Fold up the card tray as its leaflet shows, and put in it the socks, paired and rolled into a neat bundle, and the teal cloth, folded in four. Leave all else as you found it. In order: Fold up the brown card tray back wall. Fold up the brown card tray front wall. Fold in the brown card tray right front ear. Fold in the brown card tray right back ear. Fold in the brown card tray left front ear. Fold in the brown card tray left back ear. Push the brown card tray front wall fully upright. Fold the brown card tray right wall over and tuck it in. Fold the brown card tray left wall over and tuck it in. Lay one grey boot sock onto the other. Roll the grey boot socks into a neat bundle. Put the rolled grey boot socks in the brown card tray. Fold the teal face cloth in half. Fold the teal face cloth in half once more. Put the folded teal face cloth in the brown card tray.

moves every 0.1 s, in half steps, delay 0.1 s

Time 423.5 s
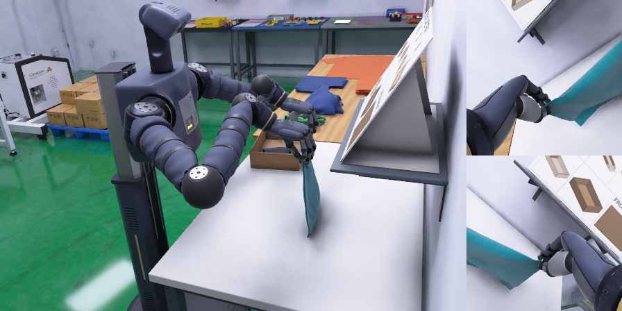C525 R538631517526596494594473479001t514537625i521553626m504552626r487547622l473549609e474612451 L550638576523597495407523530002t516464625i522447626m504447627r487453622l473451610e525634657

R472510507503500516500 L475512506503500514500
R475514506503500516500 L477516504503500516500e504494501
R477518504505500517500 L477520504503500516500e505484510
R477522504505500517500 L480524503505500515500e507476515
R477526504503500516500 L482526504503500514500e503476514
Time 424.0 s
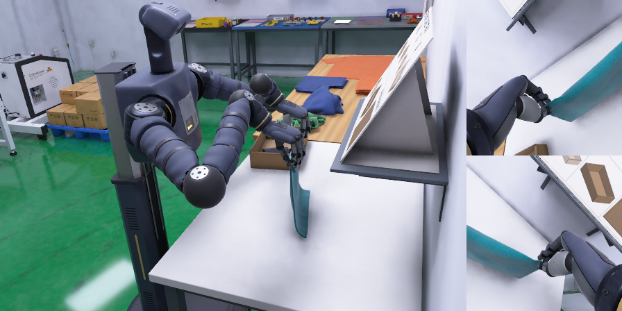C525 R531634518513599497597487479001t514536625i521552626m504552626r487547622l473549609e475613452 L543642577511599497405511530003t516465625i522447626m504447626r487453622l473451610e526633657

R479528505503500516500 L482526504503500516500e503480516
R479530505503500516500 L481526506503500516500e501482513
R479530505503500514500 L479528505503500514500e503480514
R477530504503500514500 L479528505503500514500e502480511
R477528504503500516500 L479526505503500514500e499492508
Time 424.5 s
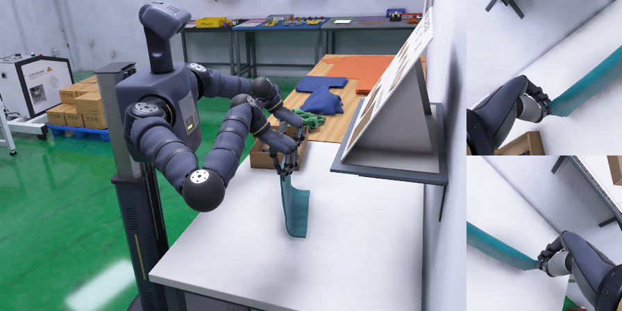C525 R524643520498600500598502478001t514536625i521552626m504552626r487547622l473549609e474616452 L537651578496600501405496530003t516465625i522447626m504447626r487453622l473451610e527626662

R477530504503500516500 L479526505503500514500e496506505
R479530505503500514500 L477530504503500514500e494514504
R477532504503500514500 L479530505503500514500
R477532504503500514500 L479530505503500514500
R477532504503500514500 L477532504501500513500
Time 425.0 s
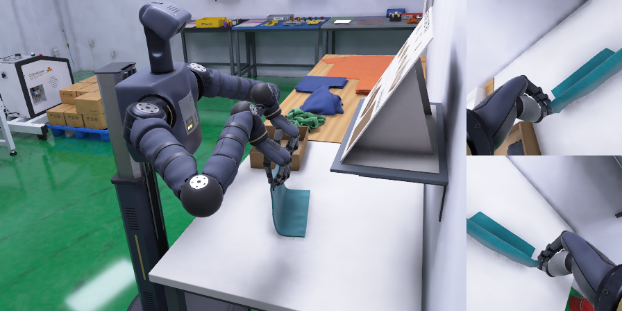C525 R518650521485599503597515479001t514536625i521552626m504552626r487547622l473549609e472619452 L531657580484599504406484530003t516465625i522448626m504447626r487453622l473451610e526628663

R477532504503500514500 L477532504501500513500
R478534507503500514500 L479532505503500514500
R478536507503500514500 L479534505503500514500
R479534505503500514500 L479534505504500512500
R482528504502500511500 L483526506503500510500
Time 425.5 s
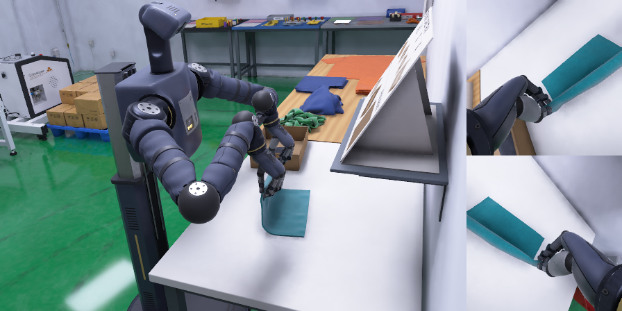C525 R511659523473596506594528479001t514536625i521552626m504551626r487547622l473549609e471623452 L525666581472596506409471529003t516465625i522448626m504447626r487453622l473451610e523633664

R486520503502500507500 L488518504502500507500
R493510502 L493510502500500504500
hold
R500500500
hold
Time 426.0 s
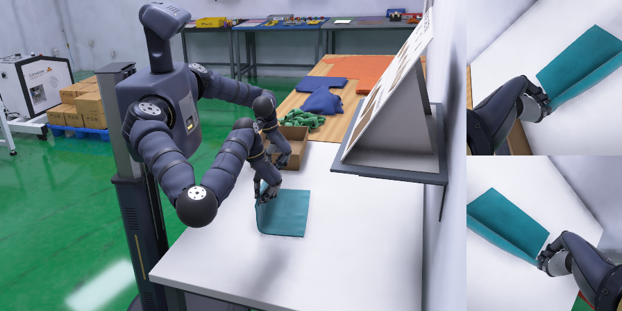C525 R508664524467594508592534480001t514536625i521552626m504551626r487547622l473549609e469625452 L522671582466594508411466529003t516465625i522448626m504448626r487453622l473451610e522635664

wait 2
R505500498500500496500 L504500500500500496500
R510502495497500490500 L510500497498500489500
R517504495495500483500 L515500495496500482500
R521504495496502477500e493498495 L518502492496502477500
R522506493494502475500 L520504492494502476500
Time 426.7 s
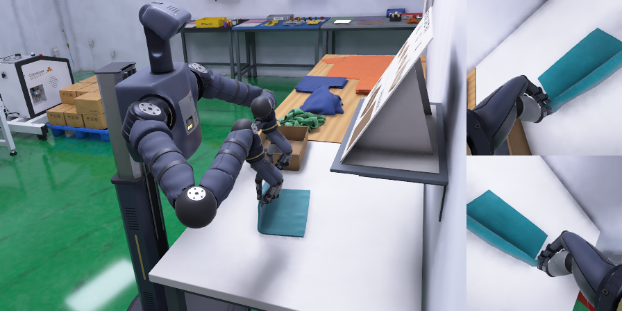C525 R511664523474596506594527479001t514536625i521552626m504551626r487547622l473549609e469625452 L524671581474596506408473530003t516465625i522448626m504447626r487453622l473451610e522635664

R520506492494502475500 L517504494494502476500
R518508492494500475500 L517504495494500475500
R517510494494500475500 L515506495494500475500
R517512495494500475500 L513506494494500475500
R515512495494502475500 L511508493493500474500
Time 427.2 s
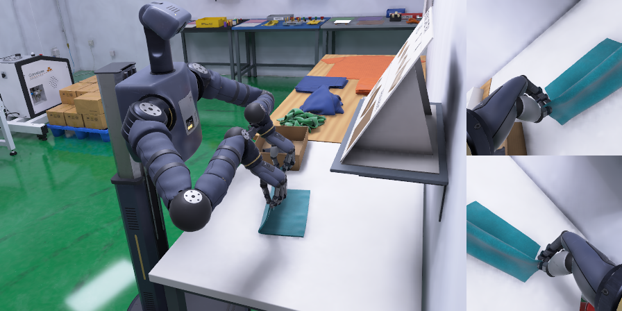C525 R518667521499600500597501477001t514536625i521552626m504551626r487547622l473549609e465628450 L530672579499600501405498531002t516465625i522447626m504447626r487453622l473451610e520637666

R515514495494500475500 L510510495493500474500
R512516496494500475500 L510510497494500475500e491508507
R512516496494500475500 L510512497494500475500e492508505
R513518494494500475500 L510512497494500475500
R513520494494500475500 L510514497494500475500
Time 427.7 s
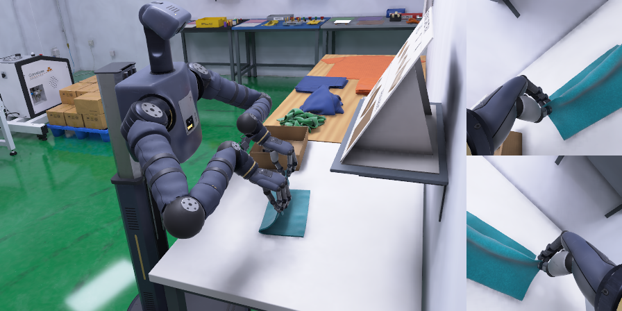C525 R522670519520598495595479478001t513536625i521552626m504552626r487547622l473549609e461631450 L533674578520598495407520531002t516464625i522447626m504447627r487453622l473451610e517640667

R512520496494500475500 L510514497494500476500
R512522496493500474500e490516505 L510518497494500476500
R515524495494502475500 L512520496494500475500
R515528495494500475500 L512520496494500475500
R515530495494500476500 L512522496494500476500
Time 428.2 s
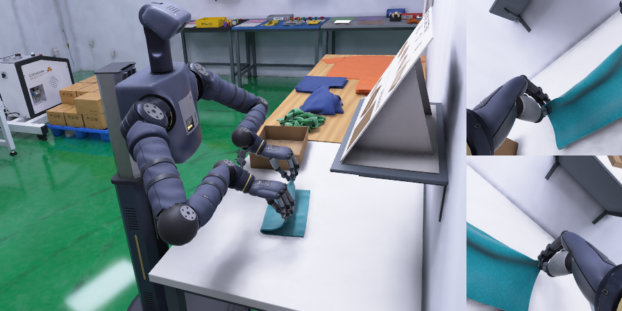C525 R527676517544589489586454479001t513537625i521552626m504552626r487547622l473549609e456638452 L538679576544589490415545529002t516464624i522446626m504447627r487453622l473451610e513645668

R510526495494500481500 L510518497495500479500
R508518496497500486500 L505514498497500486500
R505510498499500491500 L503508499498500493500
L500504500499500497500
L500500500
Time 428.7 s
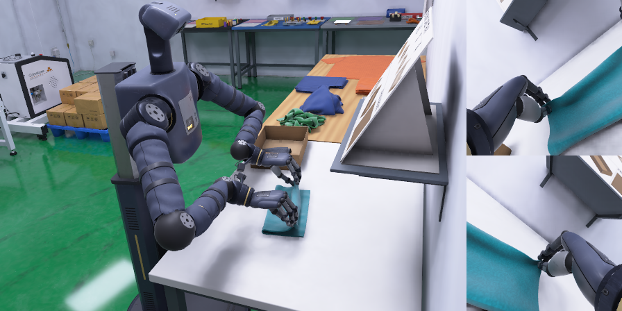C525 R530681516556582486580443481000t513537625i521553626m504552626r487547622l473549609e454641453 L540682576555582487422556528002t516463624i522446626m504446627r487453622l473451610e510648668

hold
hold
R500502500499500497500 L502500501499500497500
R503504499 L504502500500500496500e503496497
R503508499500500496500 L504506500500500496500
R504508500500500496500 L505504498500500496500
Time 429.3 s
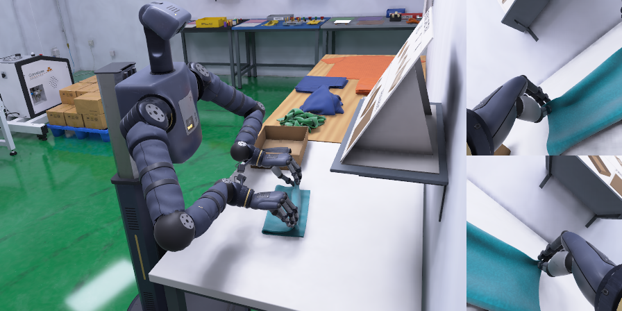C525 R530682516557581486579441481000t513537625i521553626m504552626r487547622l473549609e454641453 L541683576557581486424558527002t516463624i522446626m504446627r487453622l473451610e511648668

R503508499500500496500 L505504498500500496500
R503506499500500496500 L505504498500500496500
R501504498499500497500 L503502499499500497500
hold
R500500500
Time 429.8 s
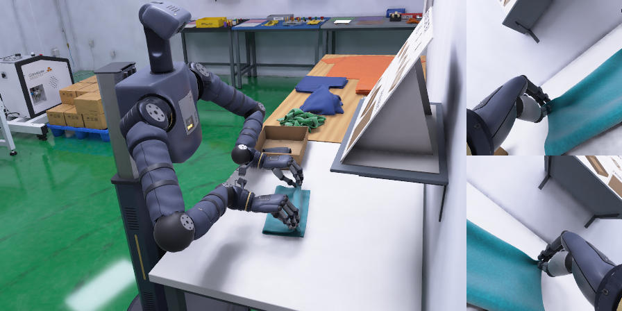C525 R531683516560579486577438482000t513537625i521553626m504552626r487547622l473549609e454642454 L542684575559579486425561527002t516463624i522446626m504446627r487453622l473451610e510648667

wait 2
Lt500489497m500506497
Rt503508497i500496498m500500498r500505500l498505501 Lt500494498i499504498m500501498r500495500l499495500
Rt502496499i501508500m500510499r500513500l498513501 Lt499505500i499492500m500491499r500487500l498485501
Rt502488499i500515500m500511498r500521500l499519500 Lt499512500i499487499m501490498r500479500l500479500
Rt501486500i500516499m500514499 Lt499513501i500484500m501487499
Ri500510499m500510500l501507499 Lt500509500i500491499
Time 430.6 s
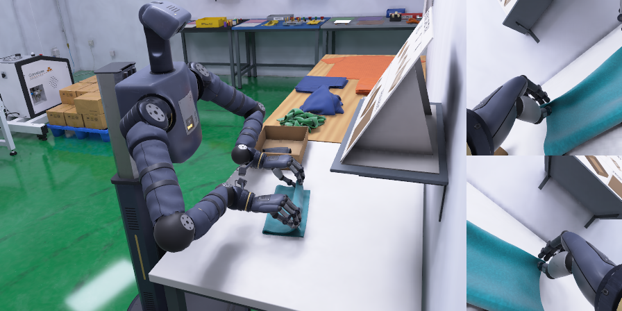C525 R531683516560579486577438482011t515534624i521560626m504560625r487560622l471561610e454642454 L542684575559579486425561527013t515468624i521439626m504439626r487440622l471438610e510648667

Rt500496500m500505501r500504500l501505500 Lt500503500m500495500r500496500l500496499
Rl501504500
Ll500499500
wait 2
R502500501500500504500 L500500500500500504500
R501498503501498509500 L501500498503502510500
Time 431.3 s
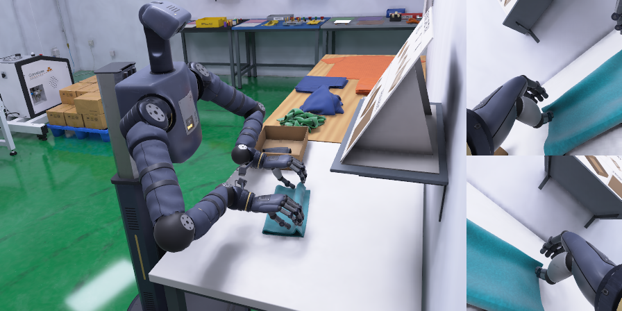C525 R531684516560579486577439482031t515524624i521569625m504569625r487570622l472572609e454642454 L542684575559579486425561527030t515476624i521431625m504430625r487430622l472428609e511648667

R503498503503496516500 L503498497505502515500
R505498504503496520500 L503498497506502519500
R505496504504494523500 L503498497507502522500
R502498505504494523500 L503498497506502524500
R503498503502496522500e519478494 L503498497504504523500e518478498
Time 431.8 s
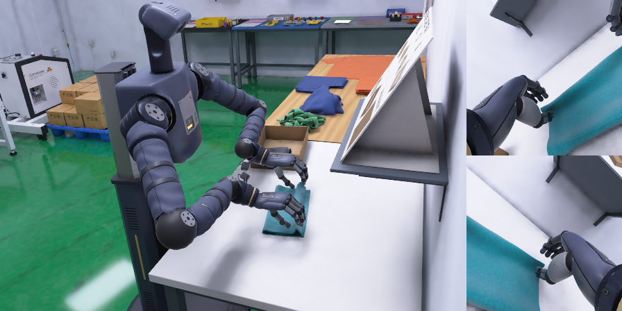C525 R531683517546588490587453484031t515524624i521569625m504569625r487570622l472572609e456638452 L542684575545588489417546531030t515476624i521431625m504430625r487430622l472428609e513645667

R503498503502496522500 L503498497505504521500
R503498503504496523500 L503498497507502522500
R501500503504494523500 L503498497507502522500
R502500501502494522500 L503500497507504522500
R502500501502496522500 L503500499507504522500
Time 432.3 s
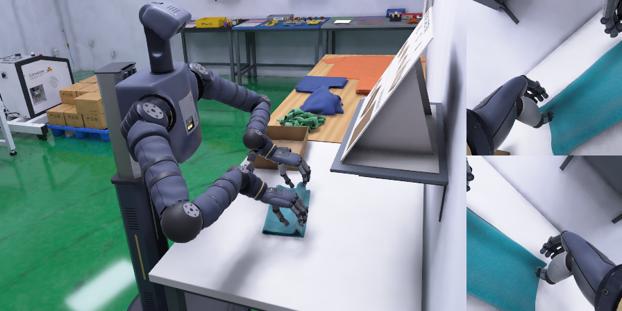C525 R531684518529596494595471486031t515524624i521569625m504569625r487570622l472572609e460634451 L542684574528596493411529535030t515476624i521431625m504430625r487430622l472428609e517641667

R503500503504496523500 L503500499507502522500
R504502501504496523500 L503502499504502523500
R500512500504498523500 L503512499504502523500
R498522499505498521500 L500522500505500521500e509490493
R500526500503500514500 L500528500503500514500
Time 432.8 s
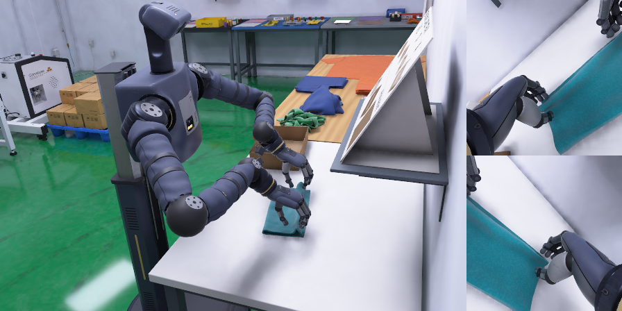C525 R531686518506600499599494489031t515524624i521569625m504569625r487570622l472572609e464630451 L542686574505600499408506538030t515476624i521431625m504430625r487430622l472428609e520637665

R500524500501500509500 L500526500502500507500
R500516500 L500516500
hold
L499502502
Rm500501500 Li500500501
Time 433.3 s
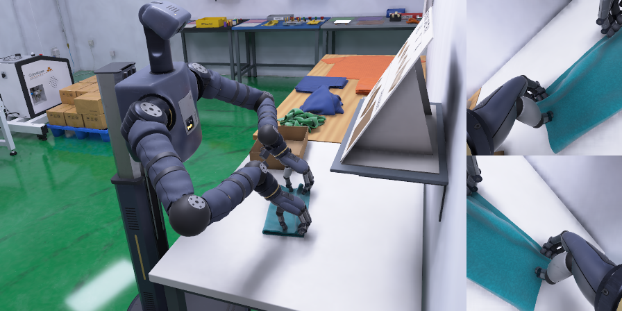C525 R531690518501600500599499489030t515524624i521569625m504569625r487570622l472572609e465631452 L542690574501600500408501538030t515475624i521431625m504431625r487430622l472428609e520637665

Rt500495501i500505501m500506500r500504500l500505500 Lt500505500i500495501m500495500r500496500l500495500
R497502501t500486500i500515500m500516499r500512500l500512500 L497502501t500516500i500485500m499485500r500488500l500488500
R496502500t500484500i499516500m500517500 Lt500520500i500481500m499482500r500488500l500487500
R496502500t500485500i499514499m500514500 L497504501t500518499i500483499m499484500r500491499
R494502500t500490500 L496502500t500512499i500495500m500496500
R494502500m500502500 L495502502t500507499i500503500m501503500l500499500
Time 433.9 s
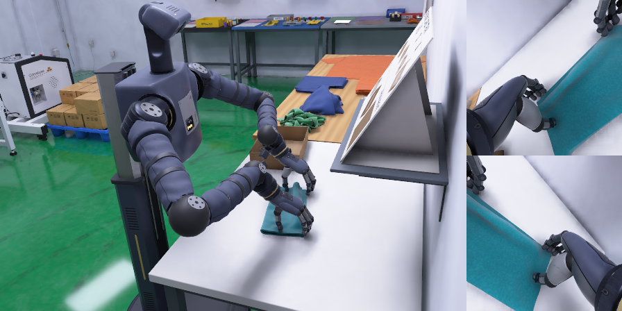C525 R530690519501600500599499489062t515509624i520586625m504587625r487582622l472584609e464631452 L541690574500600500408500538068t515494624i521411625m503411625r487417622l472414609e520638665

R494502500t500508500i501498500m500499500r500499500l500499500e501494498 Li500505500
R495500502t501523498i500489500m500494500 L497500501t499500500i500504500
R495500502t502536493i500482499m500490499 L497500501t499498500m500501500
Rt503537489i500480498m500489499r500499500l500499500 Lt499497500
Rt501521494i500486498m500490499r500494500l500494500 Lt500497500
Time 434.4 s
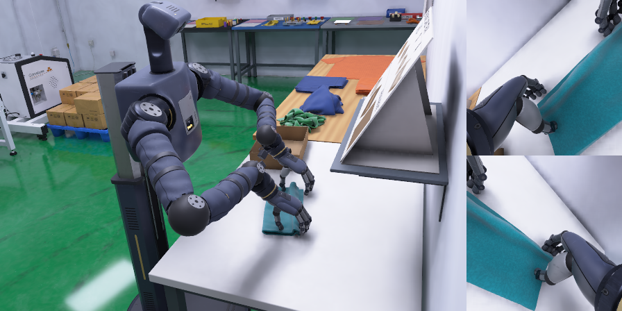C525 R528690519500600500599500489038t516527623i520578625m504582625r487581622l472583609e464630451 L540690574500600500408500538066t515497624i521416625m504416625r487416621l472414609e520638665

Rt499503501i500494500m500493500r500490500l500491500 L500500500t500496501
Rt498493504i500497500r500490500l500491500 L500500500500500500500t500496501
Rt498492504i500498500r500492500l500493500 Lt499495501
Rt498493503m500498501r500495500l500495500
Rt499494502i500501501m500499501 Lt499496500
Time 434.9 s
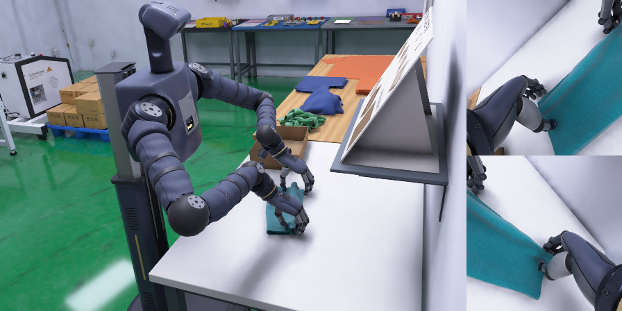C525 R528690519500600500599500489016t517539621i521568624m504572624r487570622l472572610e464630451 L540690574500600500408500538061t515493624i521416625m504416625r487416621l472414609e520638665

Rr500498500l500498500 L500502500t500497500
Rt499496501l500498500 Lt500497500
hold
R500498500t500496501i500501500m500501500l500501500 L500498500i500501500m500501500r500505500l500506500
R503492499t500490501i500505500m500505500r500506500l500507500 L500490500t501492500i500504500m500502500
R503482499t500483501i500511500m500509500r500511500l500512500 L500480500t501498500i500501500m500501500l500503500
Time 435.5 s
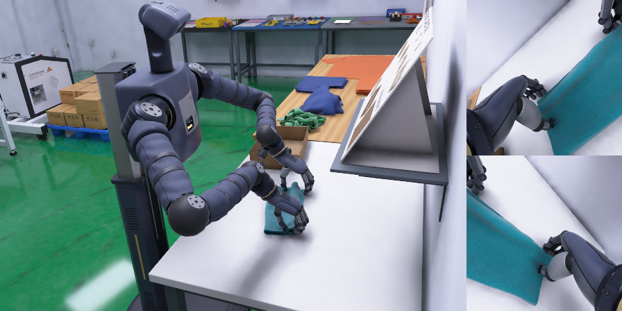C525 R528690519500600500599500489024t515531623i521570625m504572625r487566622l472569610e464630451 L540690574500600500408500538058t515489625i521417625m504416625r487419621l472418610e520638665

R503474499t500482501i500512500m500510500r500511500l500514500 L500472500500502500500t500501500m500501500r500497500l500496500
R501470498500498500500r500511499 L500466500500506500500
R501468498500496500500l500505499 L502466501500510500500
R501468496500494500500r500504500 L501468503500512500500
R500468494500492500500 L501470503500514500500
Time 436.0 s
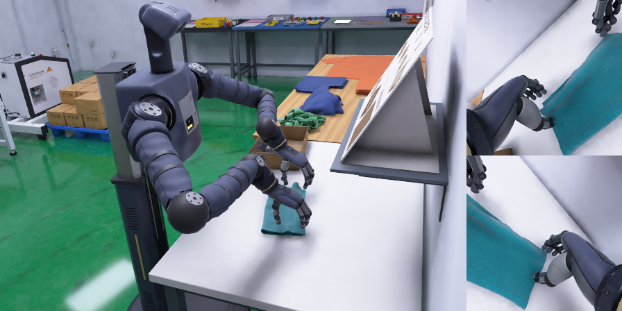C525 R529683518501600500600499490055t515512625i521582625m504582625r487582621l472584609e464627450 L540683574500600500409500542056t515488625i521418625m504417625r487417621l472415610e521635666

R498472493500494500500 L501474503500512500500
R498476493500496500500 L501480503500510500500
R498486495 L501486503500506500500
R499494497500498500500
hold
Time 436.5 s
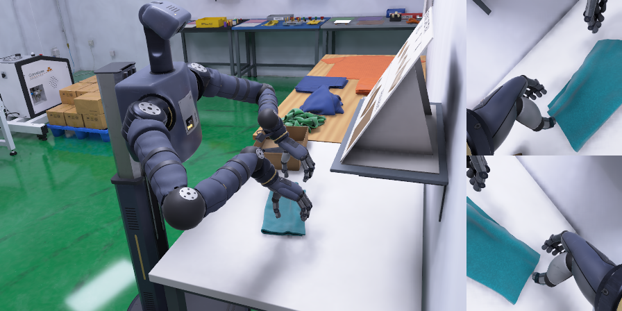C525 R529676517501600500600499495056t515511625i521582625m504583625r487583622l472585609e462623448 L541677575500600500414500550056t515488625i521418625m504417625r487417621l472415610e521630669

hold
R495500509500494500500t500503500i500497500m500497500r500497500l500497500 L500500494500506500500t500497500i500503500m500503500r500503500l500502500
R487500517500486500500t500508499i500496500m500498500 L501500485500512500500t500492499i500504500m500502500l500503500e509490493
R481500527500478500500t500502500i500497500m500497500 L500500477500520500500t500498500i500503500m500503500l500502500
R477500534500472500500t500509499i500495500m500497500e504494501 L500500470500524500500t501491499i500505500m500503500l500501500
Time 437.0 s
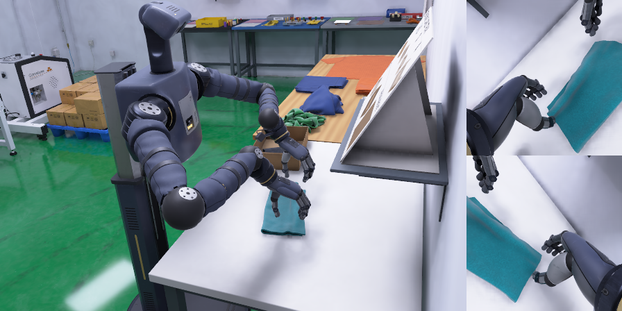C525 R527676519501600500600499502049t515516624i521579625m504581625r487580622l472582609e462623448 L541676573500600500417500556049t515484624i521421625m504419625r487419621l472417610e523629668

R476500536498470499500t500498500i501500500m500499500 L501502468500526500500t500502500i500499500m500501500
R476500536498470499500i500501500 L499500468500528500500i500499500
R479502535500470500500 L500500470500528500500
R479502533500470500500i500501500 L500502470500526500500
R481502534500470500500 L500502472500526500500
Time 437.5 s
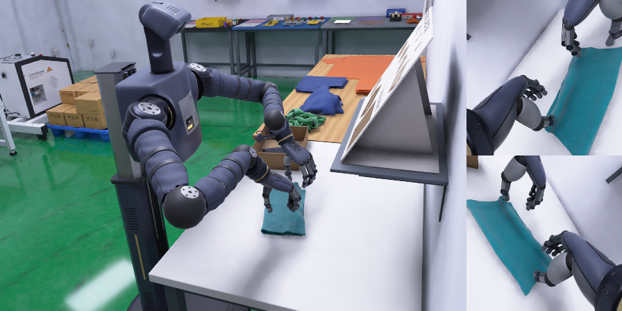C525 R521677529501600499595499530049t515515624i521579625m504579625r487580622l472582609e463623448 L541677565500600501434500575049t515485624i521421625m504421625r487420621l472418610e526628663

R482502532500470500500 L499502474500526500500
R485502529498470499500 L501502475500526500500
R485502529498470499500 L500502477500528500500
R488502527500468500500 L498502478500528500500
R490502526500468500500e514488503 L498504478497526501500
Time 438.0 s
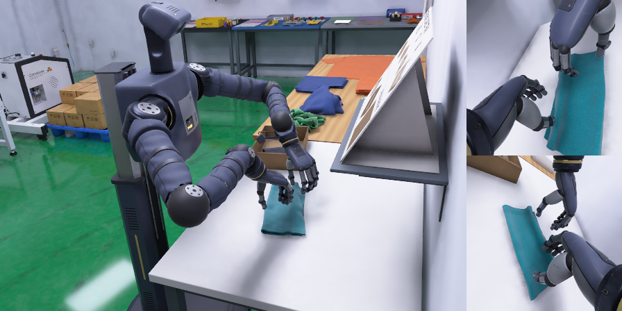C525 R517677536502600498585499553049t515515624i521579625m504579625r487580622l472582609e465622449 L541677558500600501452499588049t515485624i521421625m504421625r487420621l472418610e528626660

R491504524500470500500e518484504 L497504480497526501500
R494504523500470500500e517490506 L498504482500526500500
R496504522500470500500 L498504482500526500500
R499504521500470500500 L496504482500526500500
R499504519500470500500 L497504484499528502500
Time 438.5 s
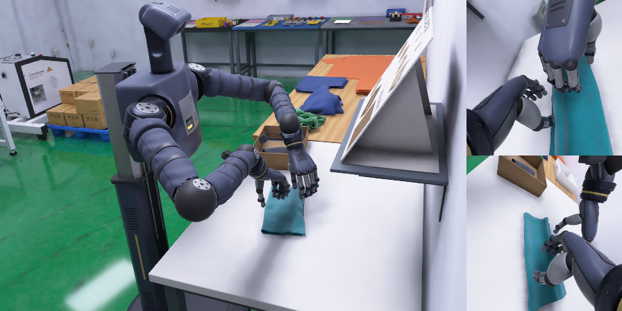C525 R515678543503600498564500577050t515515624i521579625m504579625r487580622l472582609e471619451 L540679552500600500478500597049t515485624i521421625m504421625r487420621l472418610e530624655

R502504518501470498500 L497506486499528502500
R501508520501470498500 L497508486497526501500e506496485
R502512518501470498500 L496512488497526501500e506496485
R503514516501470498500 L496516488499526502500
R503518514501470498500 L495518490500526500500
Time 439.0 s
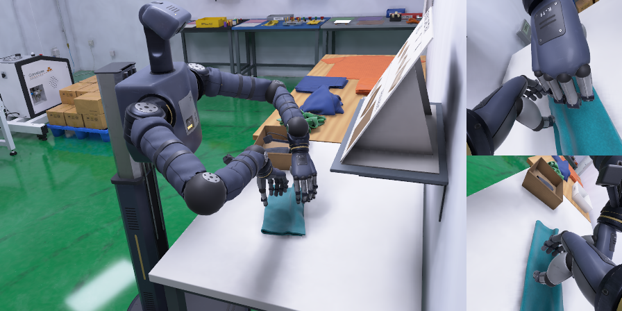C525 R515681548505600499539499592050t515515624i521579625m504579625r487580622l472582609e476617454 L539681548499600499503501600049t515485624i521421625m504421625r487420621l472418610e532624650

R501522513501472498500 L497524490500524500500
R502528511500476500500 L496530492499520502500
R502536507500484500500 L498534495499512502500
R500538504 L499534497
R499526502 L498522499
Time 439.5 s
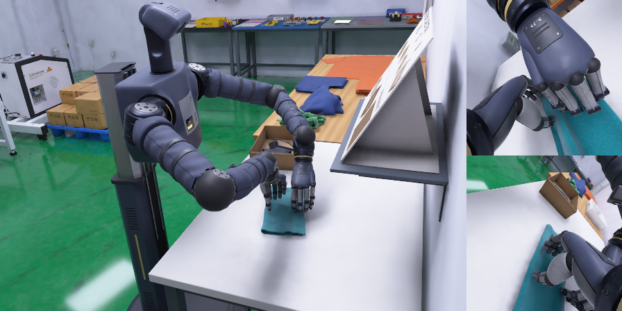C525 R516688551505600500520499598050t515515624i521579625m504579625r487580622l472582609e480620457 L538689546498600499520501598049t515485624i521421625m504421625r487420621l472418610e531628646

L500508500
hold
L500506500500500500500i500499500
Rt500504500i500496500m500496500r500496500l500494500 Lt500496500i500504500m500504500r500504500l500503500
Rt500505500i500495500m500495500r500495500 Lt500495500i500505500r500505500l500504500
Ri500495500m500495500r500495500l500494500 Li500505500m500504500r500505500
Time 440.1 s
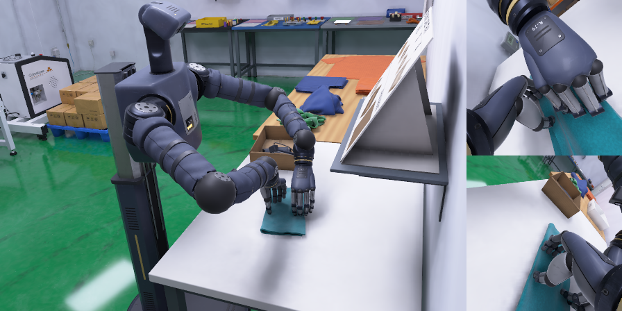C525 R516690551506600501520498598049t515515624i521579625m504578625r487579622l472580609e480620457 L538690546498600499520502598048t515486624i521422625m504422625r487421621l472419610e531629646

Rt500504500i500495500m500495500r500494500l500494500 Lt500496500i500505500m500504500r500505500l500504500
Rt500504500i500495500m500495500r500494500l500494500 Lt500496500i500505500m500504500r500505500l500504500
Rt500504500i500495500m500495500r500494500l501494500 Lt500496500i500505500m500504500r500505500
Rt500504500i500495500m500495500r500494500l501494500 Lt500496500i500505500m500504501r500505500l500504500
Rt500504500i500495500m500495500r500494500l500495500 Lt501495500i500506500m500504501r500504500l500504500
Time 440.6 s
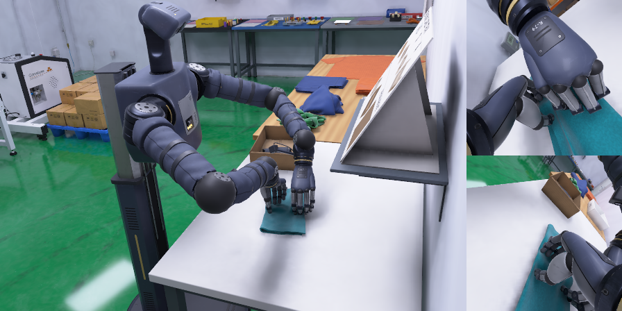C525 R516690551506600501520498598036t515520624i521572625m504570625r487570622l472570609e480620457 L538690546498600499520502598037t514481624i521429626m504428625r487429621l472425610e531629646

Rt500505500i500495500m500495500r500494500l500496500 Li500506500m500504500r500504500l500505500
Rt500505500i500495500m500495500r500494500l500496500 Lt500495500i500506500m500505500r500504500l500505500
Rt500505500i500495500m500495500r500494500l500496500 Lt500495500i500506500m500505500r500504500l500506500
Rt500506500i500494500m500495500r500494500l500496500 Lt500495500i500506500m500504500r500504500l501506500
Rt500506500i500494500m500495500r500494500l500496500 Lt500495500i500507499m500505500r500504500l501506500
